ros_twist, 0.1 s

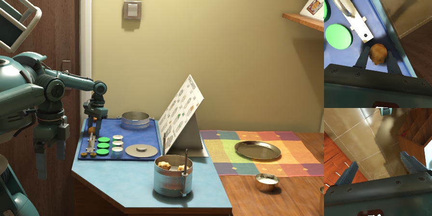R 332 -259 275, 1 1 -100, 0 100 1, 110. L 153 623 24, -9 -15 -99, -86 51 0, 41. Base. Camera 786 -1288 797, -15 94 -31, 98 18 5

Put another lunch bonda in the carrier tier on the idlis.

right_twist: {linear: {x: 0.000, y: 0.000, z: 0.000}, angular: {x: 0.00, y: 0.00, z: 0.00}}
right_gripper: {position: 0.110}
left_twist: {linear: {x: 0.011, y: -0.010, z: 0.120}, angular: {x: 0.00, y: 0.00, z: 0.00}}
left_gripper: {position: 0.040}
cmd_vel: {linear: {x: 0.000, y: 0.000}, angular: {z: 0.00}}
